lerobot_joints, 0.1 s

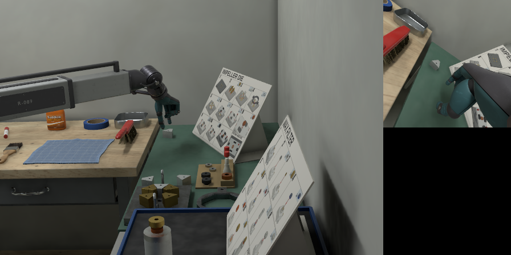R joints -2 90 189 20 -58 -40, 809 84 1002, 3 -5 -100, 83 56 0, 26, tips 15 16 122, 15 79 123, 6 36 87, -8 31 78, -18 32 70. Torso joints 700. Base. Camera -192 -1687 1573, 51 81 -28, 84 -54 -4
{"j1.pos": -1.5, "j2.pos": 90.3, "j3.pos": 189.5, "j4.pos": 19.7, "j5.pos": -58.2, "j6.pos": -39.5, "grip.pos": 28, "thumb_x.pos": 14.7, "thumb_y.pos": 16.3, "thumb_z.pos": 122.2, "index_x.pos": 15.4, "index_y.pos": 78.6, "index_z.pos": 123.1, "middle_x.pos": 6.4, "middle_y.pos": 36.2, "middle_z.pos": 86.5, "ring_x.pos": -8.5, "ring_y.pos": 31.5, "ring_z.pos": 78.4, "little_x.pos": -18.1, "little_y.pos": 32.0, "little_z.pos": 70.4, "t1.pos": 699.8, "forward.pos": 0.0, "left.pos": 0.0, "turn_left.pos": 0.0}

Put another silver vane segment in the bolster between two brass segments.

{"j1.pos": -5.0, "j2.pos": 89.0, "j3.pos": 219.8, "j4.pos": 17.9, "j5.pos": -55.5, "j6.pos": -34.3, "grip.pos": 28, "thumb_x.pos": 14.7, "thumb_y.pos": 16.5, "thumb_z.pos": 121.4, "index_x.pos": 15.3, "index_y.pos": 78.5, "index_z.pos": 123.0, "middle_x.pos": 6.5, "middle_y.pos": 36.0, "middle_z.pos": 86.7, "ring_x.pos": -8.5, "ring_y.pos": 31.4, "ring_z.pos": 77.9, "little_x.pos": -17.4, "little_y.pos": 32.2, "little_z.pos": 70.7, "t1.pos": 699.8, "forward.pos": 0.1, "left.pos": 0.1, "turn_left.pos": 0.0}
